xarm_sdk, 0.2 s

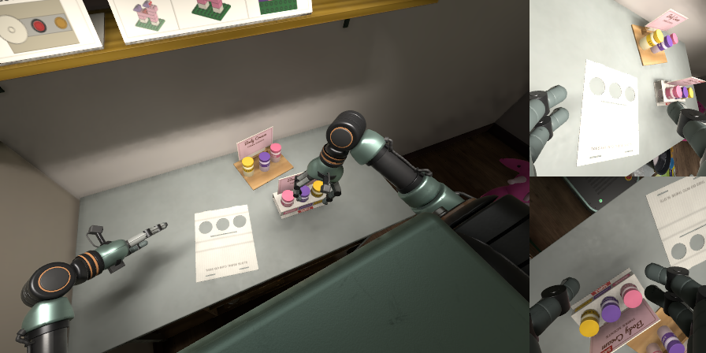R 359 -306 1064, -3 21 -98, 59 79 15, 62, tips 0 -45 146, 12 33 147, -12 33 147. L 488 150 1002, 43 -67 -61, -23 -73 64, 95, tips 0 57 146, 12 -55 147, -12 -55 147. Base. Camera 117 -34 1631, 52 -26 -81, -45 -89 0
right.set_servo_cartesian([358.8, -306.5, 1064.1, 171.0, -8.8, 144.5])
right.set_gripper_position(416)
right.move_thumb(0.0, -45.3, 145.6)
right.move_index(11.5, 33.5, 146.6)
right.move_middle(-11.5, 33.5, 146.6)
left.set_servo_cartesian([488.1, 149.7, 1002.1, 133.4, -27.8, 9.0])
left.set_gripper_position(641)
left.move_thumb(0.0, 56.8, 146.2)
left.move_index(11.5, -55.5, 146.6)
left.move_middle(-11.5, -55.5, 146.6)
base.move(0.0, 0.0, 0.0)

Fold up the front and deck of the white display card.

right.set_servo_cartesian([374.6, -277.8, 1055.2, 170.2, -11.6, 136.1])
right.set_gripper_position(336)
right.move_thumb(0.0, -36.3, 145.6)
right.move_index(11.5, 28.5, 146.6)
right.move_middle(-11.5, 28.5, 146.6)
left.set_servo_cartesian([533.3, 126.8, 1017.3, 129.2, -22.7, 5.4])
left.set_gripper_position(669)
left.move_thumb(0.0, 59.2, 145.9)
left.move_index(11.5, -57.5, 146.2)
left.move_middle(-11.5, -57.5, 146.2)
base.move(-0.1, 0.1, 0.0)
